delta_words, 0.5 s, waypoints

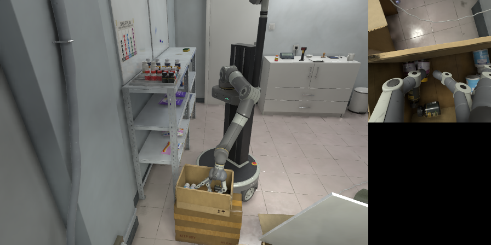R 173 1074 1081, -15 94 -30, -90 -1 44, 15, tips 0 -20 175, 30 124 158, 0 18 178, -30 122 159. Base. Camera 1577, -1 46 89, 100 3 0

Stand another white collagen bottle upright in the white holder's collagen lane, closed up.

R right 20 down 30 near 6 tipaway 0 close 1t500500500i500501499m500500500r500503497 B500500500
